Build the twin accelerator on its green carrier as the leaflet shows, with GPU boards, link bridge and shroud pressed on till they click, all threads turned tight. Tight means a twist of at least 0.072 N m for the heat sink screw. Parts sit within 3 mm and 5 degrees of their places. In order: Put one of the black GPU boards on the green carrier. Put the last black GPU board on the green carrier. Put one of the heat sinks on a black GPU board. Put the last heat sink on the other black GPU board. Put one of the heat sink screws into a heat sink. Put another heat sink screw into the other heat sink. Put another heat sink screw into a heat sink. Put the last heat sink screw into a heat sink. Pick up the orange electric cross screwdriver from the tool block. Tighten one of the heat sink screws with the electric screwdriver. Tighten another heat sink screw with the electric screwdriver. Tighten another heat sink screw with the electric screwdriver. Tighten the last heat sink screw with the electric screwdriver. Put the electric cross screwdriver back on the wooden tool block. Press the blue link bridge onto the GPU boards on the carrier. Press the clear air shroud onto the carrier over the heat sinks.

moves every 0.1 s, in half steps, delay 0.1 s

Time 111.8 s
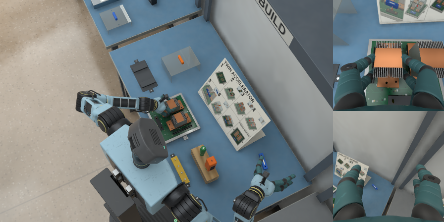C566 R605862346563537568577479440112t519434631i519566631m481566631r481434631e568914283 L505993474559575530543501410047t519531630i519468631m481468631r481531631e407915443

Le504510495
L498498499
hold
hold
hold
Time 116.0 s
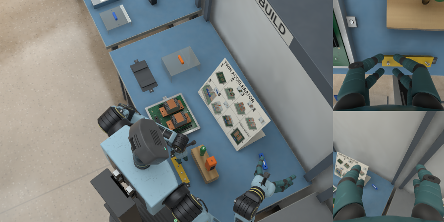C566 R605862345563537568577479440112t519434631i519566631m481566631r481434631e568914283 L518999403499600501543501410019t519518631i519483631m481483631r481517631e449934435

hold
hold
hold
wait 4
L497500501
L497502501
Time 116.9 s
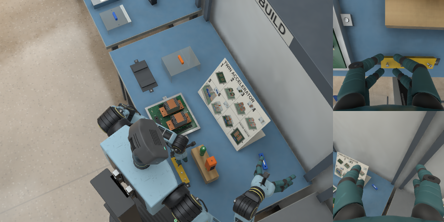C566 R605862345563537568577479440112t519434631i519566631m481566631r481434631e568914283 L517999403499600500543501410019t519518631i519483631m481483631r481517631e449934435

hold
L497500501
hold
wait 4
L495510502
L495522502498498499500
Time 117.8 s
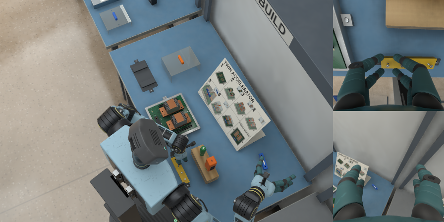C566 R605862345563537568577479440112t519434631i519566631m481566631r481434631e568914283 L517999404499600500543501410019t519518631i519483631m481483631r481517631e449934435

L494532504
L495536502
L497526501
L497514501
hold
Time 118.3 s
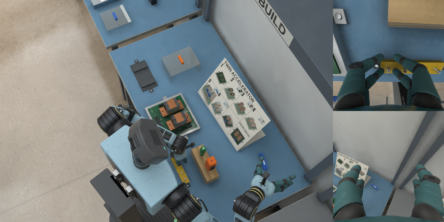C566 R605862345563537568577479440112t519434631i519566631m481566631r481434631e568914283 L517999404499600500543500410019t519518631i519483631m481483631r481517631e449935434

hold
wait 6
Lt500495500i500505500m500505500r500496500
L498500499
Lt500495500m500505500r500495500
Lt500495500i500505500m500505500r500495500
